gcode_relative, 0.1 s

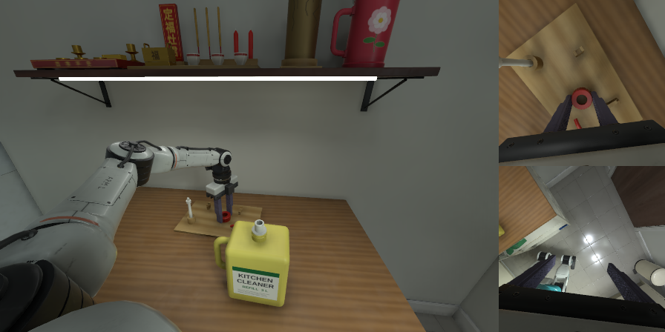R 386 -269 1152, 0 0 -100, 0 -100 0, 128. L 478 581 826, 0 0 -100, 98 19 0, 48. Base. Head 47 25. Camera 133 67 1330, 62 66 -42, 73 -69 0

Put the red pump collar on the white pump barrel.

T2 G91 G1 X0.0 Y0.0 Z6.5 A0.0 B0.0 C0.0 S38.1
